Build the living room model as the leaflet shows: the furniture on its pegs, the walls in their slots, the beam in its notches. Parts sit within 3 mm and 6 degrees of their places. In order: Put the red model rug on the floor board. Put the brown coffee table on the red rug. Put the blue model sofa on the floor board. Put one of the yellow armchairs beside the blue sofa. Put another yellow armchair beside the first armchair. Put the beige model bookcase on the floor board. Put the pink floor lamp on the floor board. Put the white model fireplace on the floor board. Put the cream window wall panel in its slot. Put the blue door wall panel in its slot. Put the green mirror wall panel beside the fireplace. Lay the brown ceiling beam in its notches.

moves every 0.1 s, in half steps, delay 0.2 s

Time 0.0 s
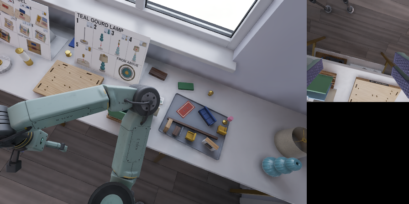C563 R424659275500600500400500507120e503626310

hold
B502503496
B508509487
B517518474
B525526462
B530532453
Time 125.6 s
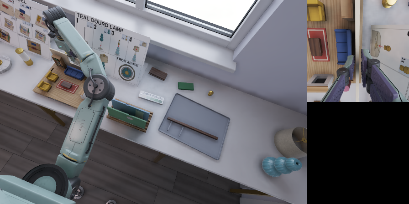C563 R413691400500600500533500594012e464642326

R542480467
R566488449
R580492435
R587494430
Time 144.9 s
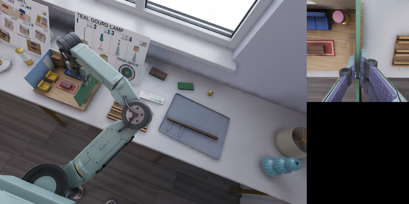C563 R436690362500600500594500467005e501637300

R500500500
hold
R500500502
R504500504
R505502509
R503506506
R502508502
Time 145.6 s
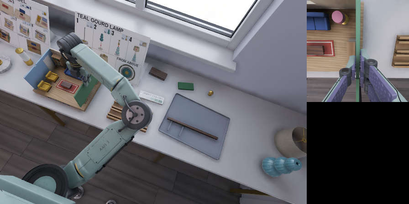C563 R436691363500600499594500467005e501637301

R500508500
R500508500
R498510500
R498512500
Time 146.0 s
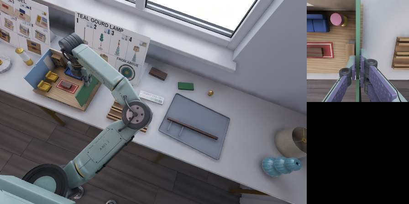C563 R436692364500600499594500467005e501638301

R500512500
R502512500
hold
R500502500
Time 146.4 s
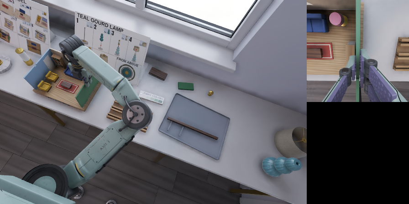C563 R436695364500600499594500467005e501639301

R500502500
hold
R500502500498500500510
R500502500498500500506
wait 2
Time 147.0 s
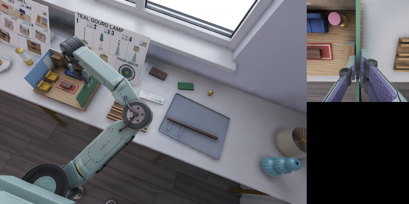C563 R436695363500600499594500467007e501639301

hold
hold
hold
hold
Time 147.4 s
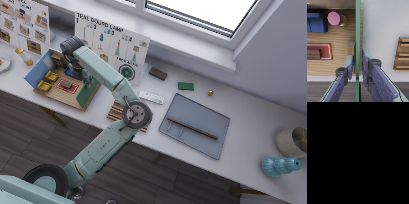C563 R436695364500600499594499467012e501639301

R500482500
R500464500
R500452500
R504454498500500500514
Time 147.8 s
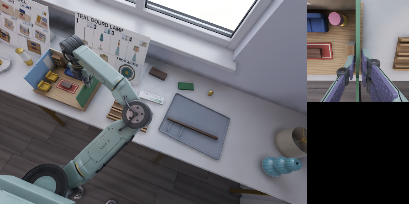C563 R436692364500600499594499467012e500638301

R525464493500498500500
R548480486500494500500
R575490477500486500500
R594496471500480500500
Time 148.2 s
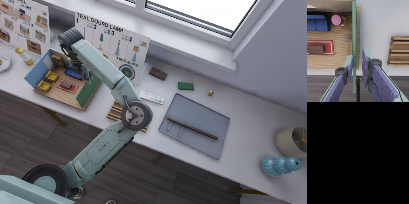C563 R441684362500600499595500469024e502635297

R605500466500474500500
R607500466500470500500
R609500466500466500500
R607500466500466500500
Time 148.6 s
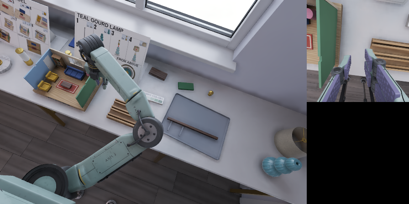C563 R462684355500600500599500486026e513639283

R607500466498464500500
R606500468498464500500e524504432
R604500468500462500500e520500432
R602500468500462498500e515500437
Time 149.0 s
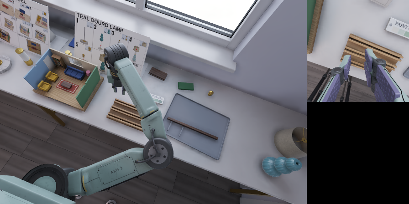C563 R484684349499600499599501511026e520643269

R598500469500462498500e509492441
R600500470500462498500e507492444
R598498469500462500500
R600500468500462500500
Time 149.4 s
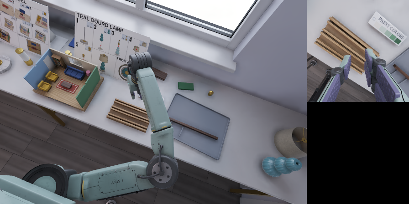C563 R505684342500600500593500538026e523642256

R598502469500462500500e501494460
R598500469500462498500e498486464
R602498468500462498500e501498472
R602500468500462498500
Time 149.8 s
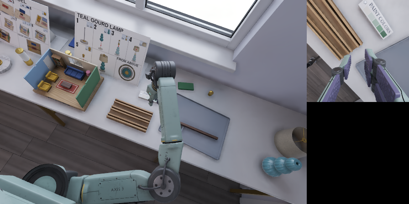C563 R526684335500600499579501562026e524643248

R607504466500464498500
R607506466500464498500
R604514468500466500500e498496496
R604522468500468498500e498494498
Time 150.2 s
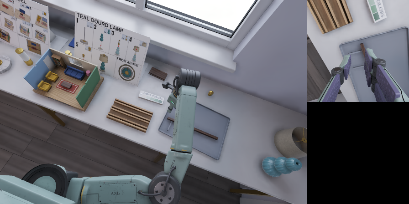C563 R548684328500600500560500580026e525646244

R598532469500472498500
R590542472500476498500
R577556479500482498500
R560564483500486498500
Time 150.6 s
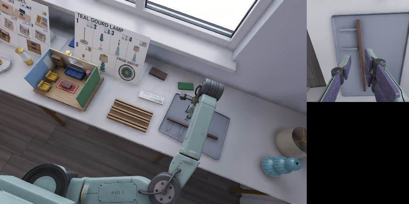C563 R568690322499600499543501590026e525647245

R546576487
R533582492
R519574496
R506556497
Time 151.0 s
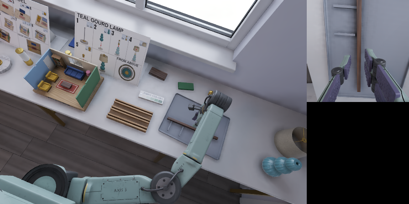C563 R578705319499600499537501593026e527655246

R502530500
R500512500
hold
hold
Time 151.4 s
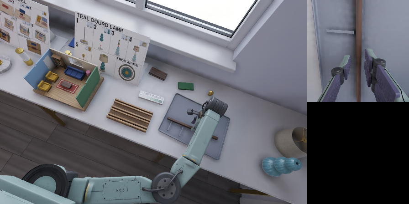C563 R579713318500600499537501593026e527659245

R502516500502498500500
R504530500
R504534500
R500524500
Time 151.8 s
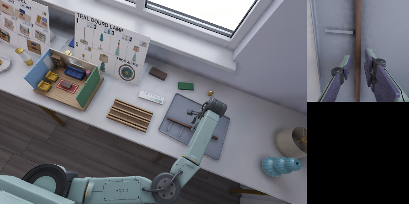C563 R580716318500600500536500593026e527661245

R500516500
R500512500
hold
hold
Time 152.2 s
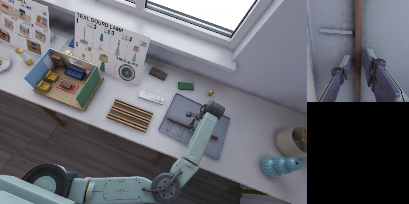C563 R580720318500600500536500593026e528663245

R500500500
R500500500500500498480
hold
hold
hold
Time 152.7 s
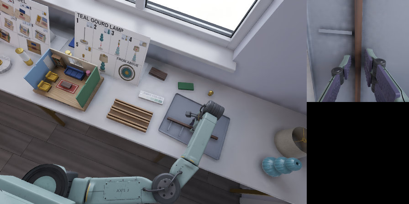C563 R580720319501600500536500593024e528663244

hold
hold
hold
hold
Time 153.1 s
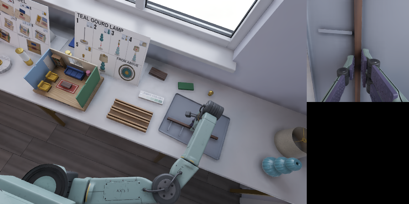C563 R580720319501600500536499593012e528663244

hold
hold
R500476500
R498450500
R492418503
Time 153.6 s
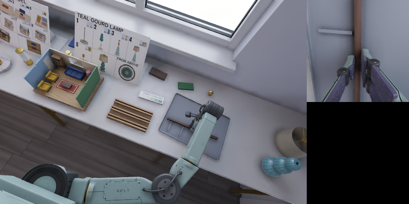C563 R580720319501600500536500593011e528662244

R485404504
R475396509
R463402510500500502500
R452414514
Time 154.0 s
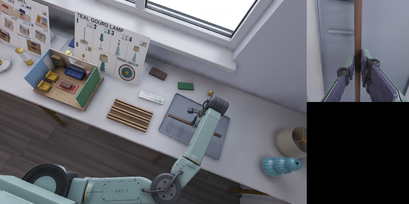C563 R578703319501600500536499593011e526653245

R444426516
R431440520
R419448525
R408460527
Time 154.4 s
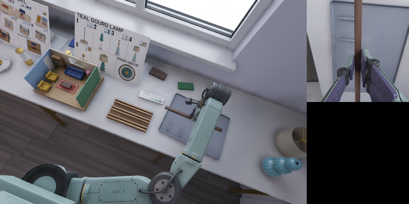C563 R567686322501600501536499593011e524644244

R402470529
R396482530
R392490530
R390496531500498502500
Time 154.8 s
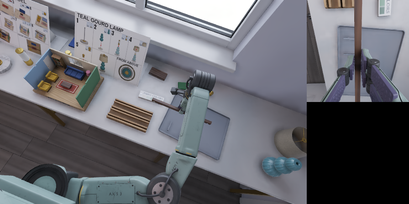C563 R548678328501600500536499593011e523639244

R390500531
R391502534
R387500533
R389500533
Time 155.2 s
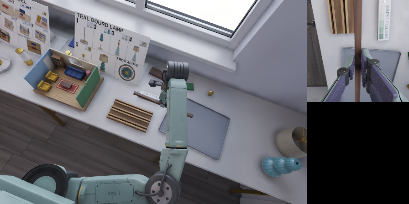C563 R522677335501600500536499593011e522637247

R389500533
R387500533500498502500
R387500533
R389500533
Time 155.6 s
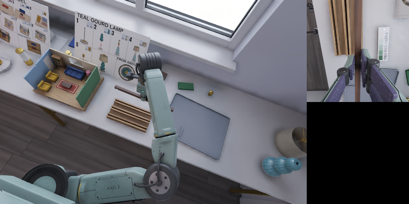C563 R502677341501600500536500593011e520634256

R390500531
R390500531e481504572
R392500532e479510578
R389500533e471502579
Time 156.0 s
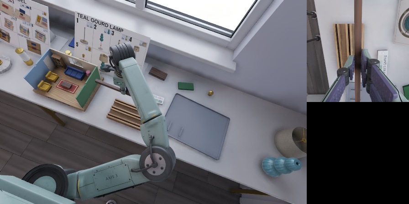C563 R479677348501600500535500594011e516631269

R387500533500498500500e459486576
R388500531e458502582
R388500531e455516587
R392502532
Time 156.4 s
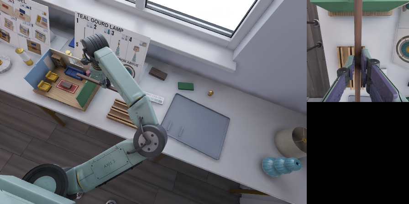C563 R456677355501600500534500594011e508631286

R391500534
R389500533
R389502533
R390502531
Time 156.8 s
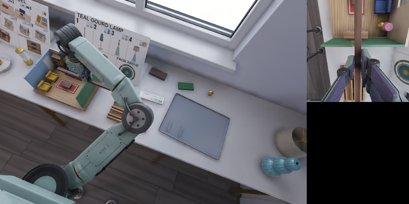C563 R433677361501600500534500594011e496631302

R392502532
R404506529
R421510523
R452520514500498502500
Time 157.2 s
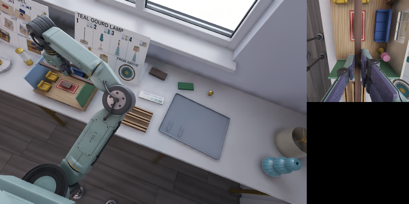C563 R411678368501600500534500594011e479631314

R481526506
R498524502
R500514500502500500500
R500506500
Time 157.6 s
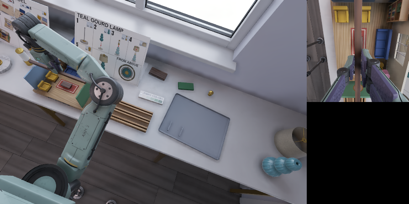C563 R402682370500600499533500594011e475633318

hold
hold
hold
hold
R502504500511500495500e506506501
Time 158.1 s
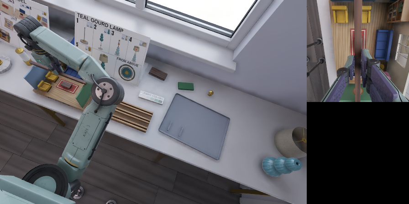C563 R402683370500600500533500594011e475633318

R504508500523500491500e514512500
R504514498532500488500e518516498
R500514498532500488500e514516500
R498512498519500492500e508512501
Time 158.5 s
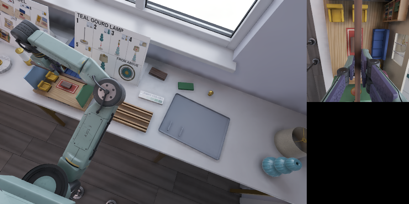C563 R403685370506599514533485593011e477635318

R500514500506500497500
R502514500
R502516500
R500516498
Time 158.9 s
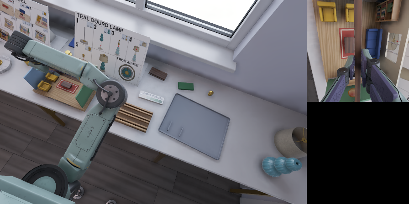C563 R402686370509597524532475591011e478636318

R500518496
R499518494
R500518496494500501500
R502518500483500504500
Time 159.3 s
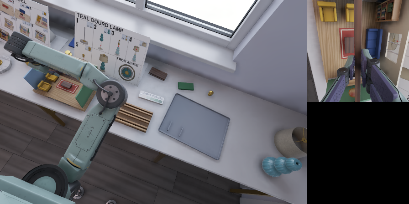C563 R402686369509597524532474591011e478636318

R503514506473500509500
R503516508466500512500
R503518508467500510500e488522515
R501516506479500508500e493510507
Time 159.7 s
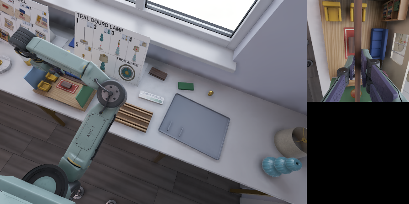C563 R402687370503600506533493594011e477640320

R502516502
R500516500
hold
R500514500
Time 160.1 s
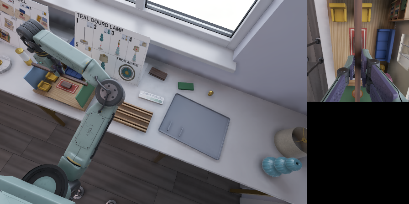C563 R403687370501600501533499594011e476640321

R500506500
R500496500
R500484500
R500476500
R500482500
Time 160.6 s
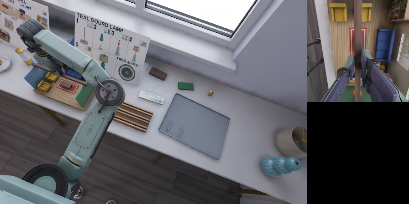C563 R403686370501600500533500594011e476640320

hold
hold
hold
R498504500513500495500
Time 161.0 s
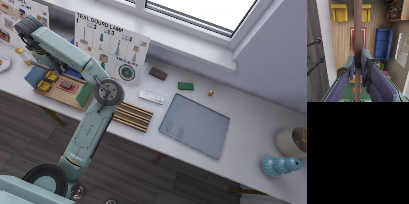C563 R403684371501600500533500594011e475639320

R498508500523500491500
R498512498532500488500
R500514498532500488500e513494489
R500514498521500492500e510512499
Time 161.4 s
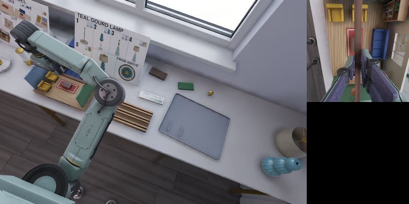C563 R402685370506599514533485593011e477636318

R500512500e505522507
R500508500e501514506
R500504498e500508504
R498504496
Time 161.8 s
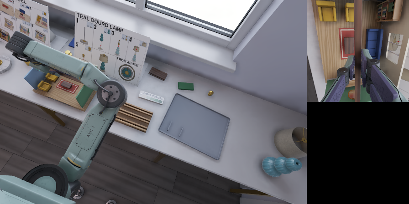C563 R402687370509597523532475591011e478638319

R499506494
R499506494
R498506496496500500500
R500506500485500504500
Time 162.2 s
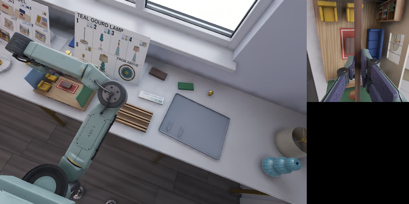C563 R402688369509597523532475591011e478639319

R502504504475500509500
R501506506469500510500e489512511
R501506506471500511500
R502504504481500506500
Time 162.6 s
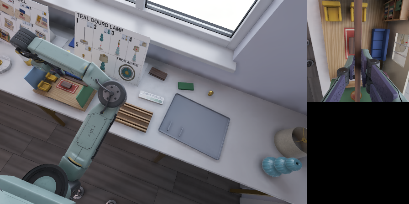C563 R402688370504600508533491594011e477641320

hold
hold
hold
R502504500500500500510
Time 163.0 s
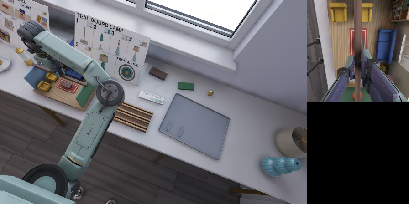C563 R402688370501600500533500594011e476642321

hold
hold
hold
hold
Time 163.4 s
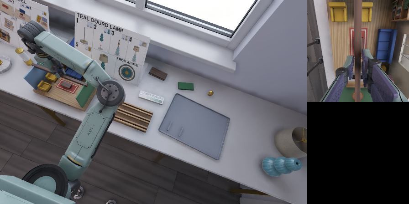C563 R402689370501600500533500594021e476643321

hold
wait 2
R500484500
R500464502
R500440500
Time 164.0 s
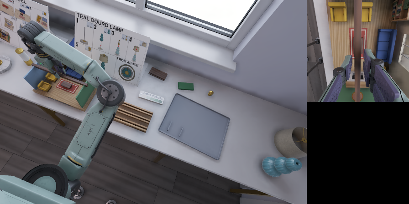C563 R402688370501600500533500594021e476642321

R498422500
R500410500
R500412500
R500430500
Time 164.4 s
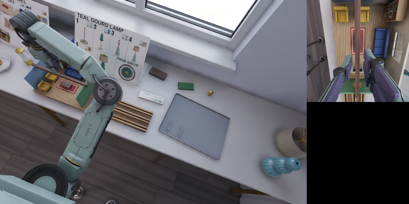C563 R402673370501600500533500594021e473635320

R498450500
R500474500
hold
hold
